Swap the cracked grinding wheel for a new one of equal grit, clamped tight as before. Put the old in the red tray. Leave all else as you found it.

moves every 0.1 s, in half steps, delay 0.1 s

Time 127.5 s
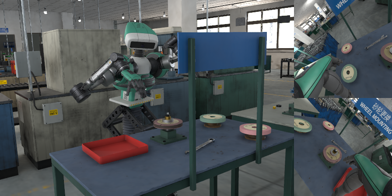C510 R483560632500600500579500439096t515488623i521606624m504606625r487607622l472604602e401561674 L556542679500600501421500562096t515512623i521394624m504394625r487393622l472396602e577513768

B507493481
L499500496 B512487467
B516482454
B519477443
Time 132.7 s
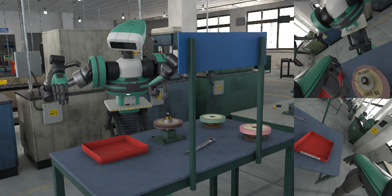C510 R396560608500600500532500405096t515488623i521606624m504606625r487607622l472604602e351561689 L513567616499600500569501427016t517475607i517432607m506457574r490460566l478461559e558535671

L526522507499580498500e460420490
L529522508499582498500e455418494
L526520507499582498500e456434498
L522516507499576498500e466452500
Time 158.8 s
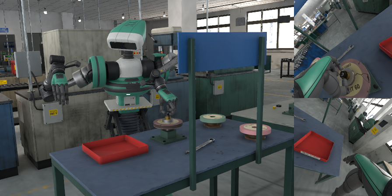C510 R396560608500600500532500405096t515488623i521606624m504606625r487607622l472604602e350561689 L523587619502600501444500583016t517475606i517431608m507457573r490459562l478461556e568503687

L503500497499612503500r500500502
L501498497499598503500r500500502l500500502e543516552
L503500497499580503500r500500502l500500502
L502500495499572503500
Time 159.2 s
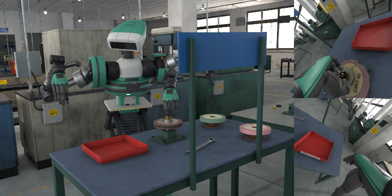C510 R396560609500600500532500405096t515488623i521606624m504606625r487607622l472604602e350561689 L523587619501600501518499598016t517475606i517431608m507456574r490459565l479461559e580506700

L502500495498568501500e526548512
L502498495498568501500e529576504
L506500498500568500500e522588496
L504502499500574500500e508592482
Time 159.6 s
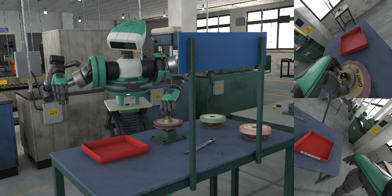C510 R396560609500600500532500405096t515488623i521606624m504606625r487607622l472604602e350561689 L523587618501600501564499577016t517475606i517431608m507456574r490459566l479461560e586515702

L501502497500588500500e494588468
L499502498500602500500
L498502501500610500500
L496498500500614500500e440516420
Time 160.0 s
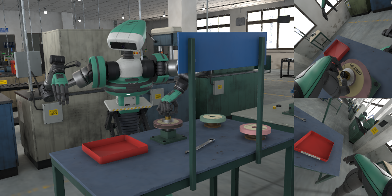C510 R396560609500600500532500405096t515488623i521606624m504606625r487607622l472604602e350561689 L523587618501600502598499520016t517475606i517431608m507456574r490459566l479461560e585533696

L496500500500616500500
L496500501500618500500e412494416
L496500501499618498500
L498498501499616498500e409484436
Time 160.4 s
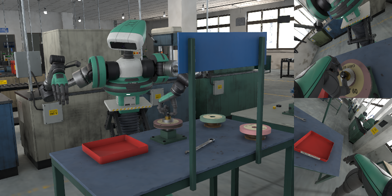C510 R396559608500600500532500405096t515488623i521606624m504606625r487607622l472604602e350561689 L522587618499600501579501439016t517475606i517431608m507456574r490459566l479461560e570535679

L499502503501616497500
L501500502499610496500e431468464
L501498502499590496500e449452479
L503496501499564496500
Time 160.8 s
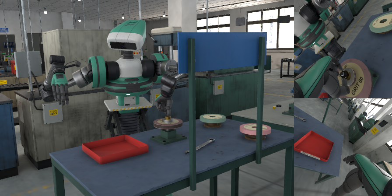C510 R396560608500600500532500405096t515488623i521606624m504606625r487607622l472604602e350561689 L522587619499600502510502400016t517475606i517431608m507456574r490459566l479461560e553532668

L501498502499532498500e485482495
L502498499499510498500
L502500499
hold
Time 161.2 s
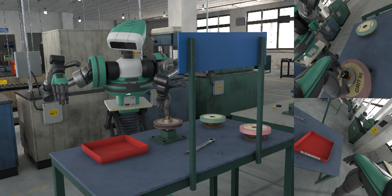C510 R396560608500600500532500405096t515488623i521606624m504606625r487607622l472604602e350561689 L522587619501600502488502401016t517475606i517431608m507456574r490459566l479461560e549526667

hold
Lt500499500i500501500
L500498500500498500500t500495500i501505500
L500498500500496500500
L500500500500496500500i501505500
L500500500500494500500i500505500
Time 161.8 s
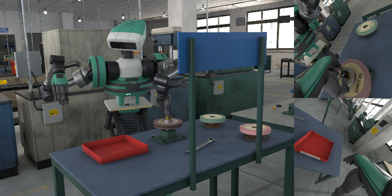C510 R396560608500600500532500405096t515488623i521606624m504606625r487607622l472604602e350561689 L522587619501600502490502401011t517471607i518435608m507456574r490459566l479461560e549527667

L500498500500488500500t500503500i500505500
L500498500500468500500t500501499i500502499
L499500498500446500500t500498498i501504497m500500497r500500497l500500498
L501500497500420500500t500494497i501506496l501500497e539504517
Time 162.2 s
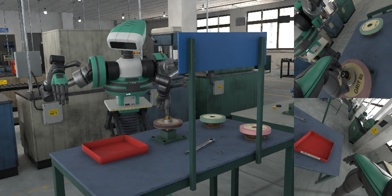C510 R396560609500600500532500405096t515488623i521606624m504606625r487607622l472604602e350561689 L522587619501600502502502400010t517472606i518438608m507456574r490459566l479461560e550527667

L503500497498398501500t500494498m500500497r500500497
L503498497500388500500t501493498i501507497m500500497r500500497l501499497e577496545
L503498497500384500500m500500497
L504498499500384500500m500500497r500500497l500500498e586486568
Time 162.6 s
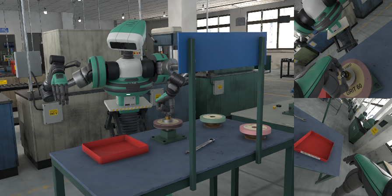C510 R396560608500600500532500405096t515488623i521606624m504606625r487607622l472604602e350561689 L522587618501600501566500425006t517469605i518439607m507456570r490459562l479461556e562528673

L502498499498384501500i502508497m500500497r500500497l500500498
L503498501498386501500m500500497l500500498
L501498502498388501500m500500497r500499497l500499498e559466580
L499498503498394501500
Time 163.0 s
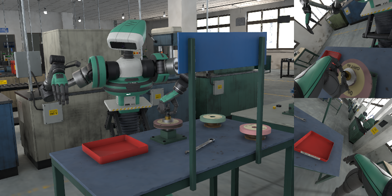C510 R396560608500600500532500405096t515488623i521606624m504606625r487607622l472604602e350561689 L523587617501600501600499500006t517468606i519439608m507456566r490459559l479460553e579525689

L497498503498404501500m500499498l500499498
L495498504499416503500e503438535
L495498504499430503500m500499498r499499499l500499499
L493498503500440500500
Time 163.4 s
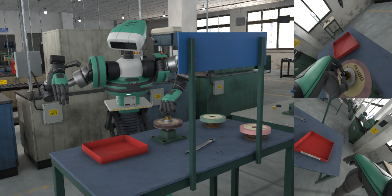C510 R396560609500600500532500405096t515488623i521606624m504606625r487607622l472604602e351561689 L524587617501600501575499566006t517468606i519439608m507455564r490459557l478459551e584514701

L491498504499444498500
L491500505501444497500e460436492
L491500505502444499500e482478492
L494502502501442497500e500512489
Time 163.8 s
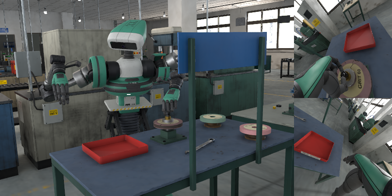C510 R396559609500600500532500405096t515488623i521606624m504606625r487607622l472604602e351561689 L524587618500600501539499592007t516468607i519439608m507455562r490458556l478458551e578500701

L496502501499440498500e509534484
L497502503501424497500e500540468
L497502503501402497500
L497502503500388496500
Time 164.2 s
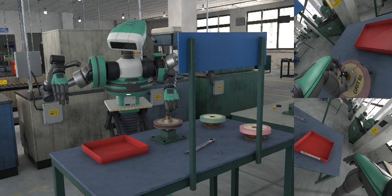C510 R396559609500600500532500405096t515488623i521606624m504606625r487607622l472604602e350561689 L524586618500600502492498600006t516468606i519439608m507455562r490458556l478458551e579505698

L497502503500384496500e427496421
L497504503501386497500e419500424
L497504503501386497500
L495504504503386497500e423516438
